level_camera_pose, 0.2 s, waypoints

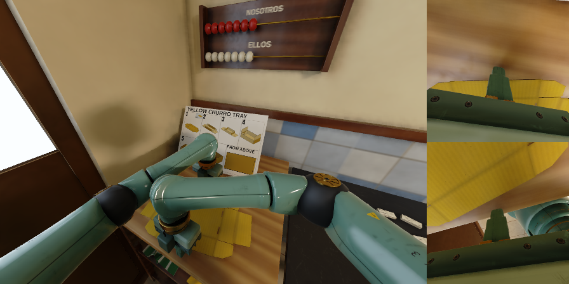R -88 450 183, 0 100 -8, 86 -4 -51, 0. L -22 458 426, 1 100 8, 86 4 -51, 0. Base. Camera 1244, 0 51 86, 100 0 0
R478613296500600492586496449000 L494614356501600508586504449000 B500500500

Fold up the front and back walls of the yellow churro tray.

L494614356501600508586503449000
